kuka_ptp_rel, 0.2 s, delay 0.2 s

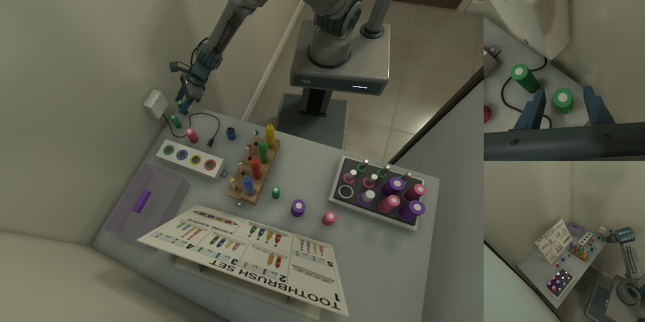R joints 29 39 -34 117 -44 -22 -123, 394 -502 48, 38 -58 -72, -83 -55 0, 49. Torso joints 472. Camera 889 -54 775, -39 -20 -90, -24 96 -11

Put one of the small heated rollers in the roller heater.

PTP_REL {A1 0.10, A2 -0.33, A3 0.12, A4 0.00, A5 -0.32, A6 0.26, A7 0.15}
GRIP(12.2)
